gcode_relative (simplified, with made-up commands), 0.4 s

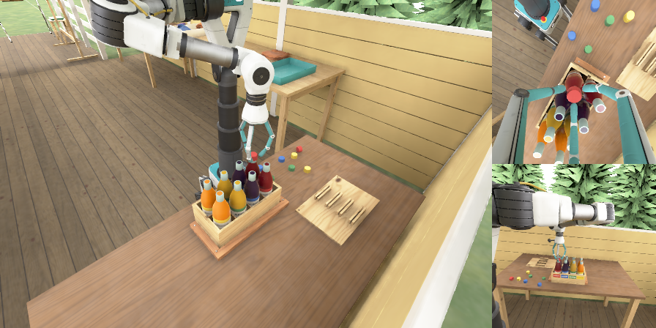R 502 -202 215, 0 0 -100, 99 13 0, 41, tips 0 -27 199, 23 14 200, -23 13 200. Base. Camera 1005 -591 721, -62 44 -66, 57 82 2

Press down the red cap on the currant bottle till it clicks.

G91 G1 X0.0 Y0.0 Z0.0 A0.0 B0.0 C0.0 S30.3
M100 (thumb) 0.0 5.4 -0.3
M100 (index) -4.5 -3.4 0.1
M100 (middle) 4.0 -3.3 0.1
